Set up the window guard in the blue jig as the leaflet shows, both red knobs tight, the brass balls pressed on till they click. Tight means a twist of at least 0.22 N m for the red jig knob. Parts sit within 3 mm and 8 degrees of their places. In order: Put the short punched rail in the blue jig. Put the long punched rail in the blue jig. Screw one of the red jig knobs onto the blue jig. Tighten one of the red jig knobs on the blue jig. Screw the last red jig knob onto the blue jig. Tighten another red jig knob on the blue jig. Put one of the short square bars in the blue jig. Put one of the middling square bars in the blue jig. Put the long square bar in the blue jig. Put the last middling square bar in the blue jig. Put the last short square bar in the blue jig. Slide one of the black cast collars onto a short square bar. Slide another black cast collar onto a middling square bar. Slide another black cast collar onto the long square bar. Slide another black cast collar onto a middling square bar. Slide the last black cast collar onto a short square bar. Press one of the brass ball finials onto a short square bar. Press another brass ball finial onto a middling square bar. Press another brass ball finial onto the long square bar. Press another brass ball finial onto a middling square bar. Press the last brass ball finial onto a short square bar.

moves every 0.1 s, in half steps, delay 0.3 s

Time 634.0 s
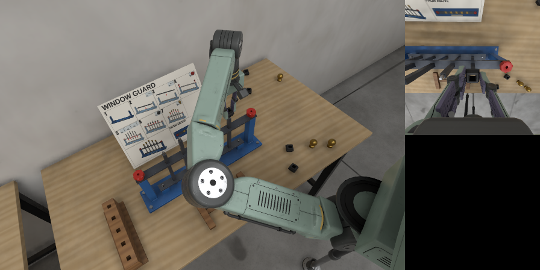C552 R508650389500600500584500554028e492613304

hold
hold
R499534501
R499568501
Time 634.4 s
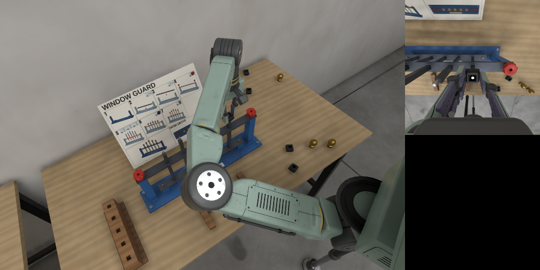C552 R508655389500600500584500554028e492615303

R497562500
R499534501
R500512500
hold
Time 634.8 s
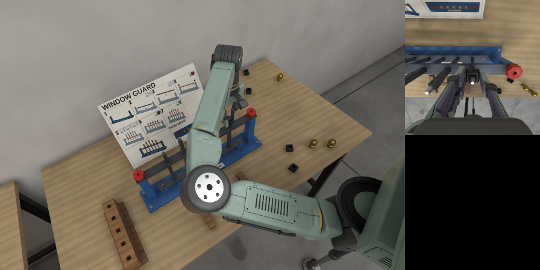C552 R508661389500600500584500554028e490618303

hold
R500478503
R500454503
R501438501
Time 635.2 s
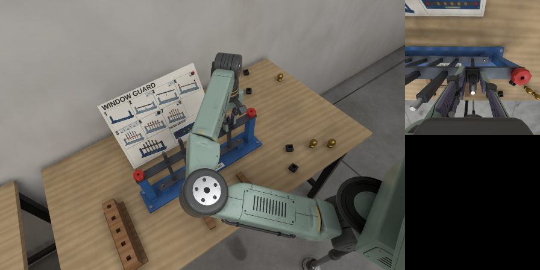C552 R508665389500600500584500554028e490620302

R501436501
R500436500
R500442500
R503466500
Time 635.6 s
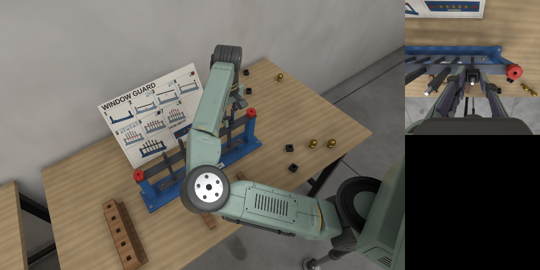C552 R508656389500600500584500554028e492615303

R501486501
hold
hold
R499508499
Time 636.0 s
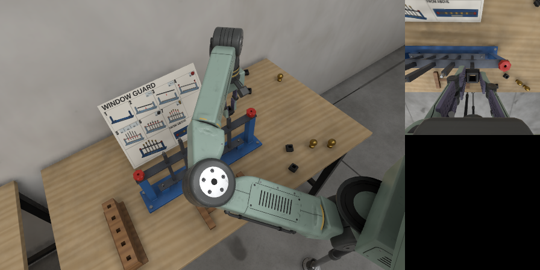C552 R508646389500600500584500554028e493612304

R499516499
R499522499
R501524499
R501526499
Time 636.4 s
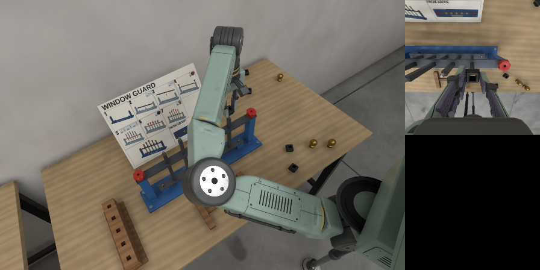C552 R508647390500600500584500554028e493612304

R500530500
R500550500
R500570500
R500558500
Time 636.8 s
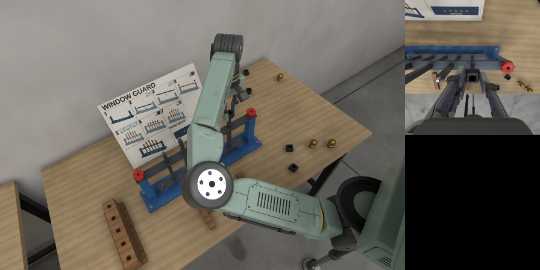C552 R508653389500600500584500554028e492615303

R500530500e496510496
R500510500e500500497
Re500500500
hold
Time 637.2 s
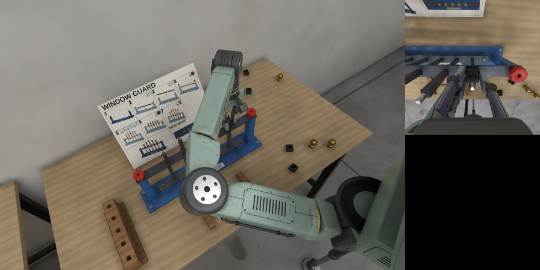C552 R508665389500600500584500554028e490620302

hold
R500502500500500500514
hold
hold
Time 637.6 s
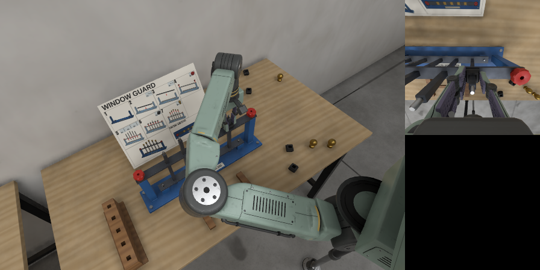C552 R508665389500600500584500554028e490620302

hold
hold
hold
R500470500
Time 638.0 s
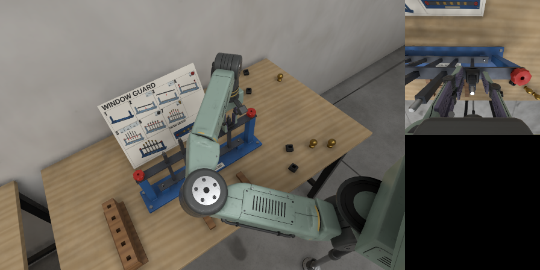C552 R508666389500600500584500554042e490620302

R500440500500500500508
R506414500500502500500
R516412499500504500500
R550440500500510500500
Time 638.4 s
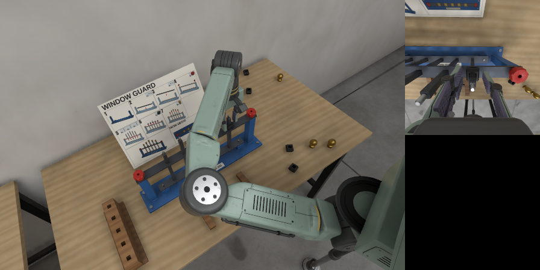C552 R508659389500600500584500554043e491618303

R583480502500518500500e513478520
R598520502497522500500e506494524
R593542501499520499500e502506528
R589560502499522499500
